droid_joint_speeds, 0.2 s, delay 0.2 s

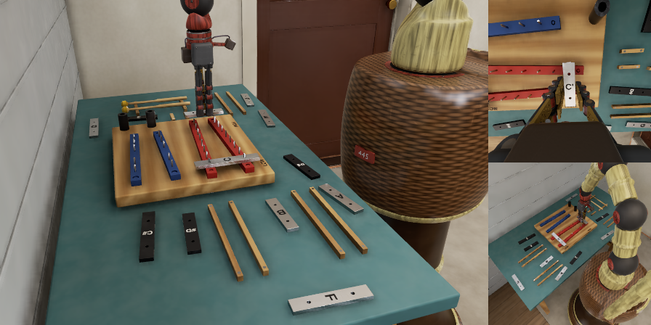R joints 44 23 37 89 0 31 -29, 428 -385 95, 0 0 -100, -26 -97 0, 24. Torso joints 270. Base. Camera 908 618 488, -46 -76 -46, -85 52 -1

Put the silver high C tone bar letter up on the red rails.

[0.00, 0.00, 0.00, 0.01, 0.00, 0.00, 0.00, 0.88, 0.000, 0.000, 0.000, 0.00]
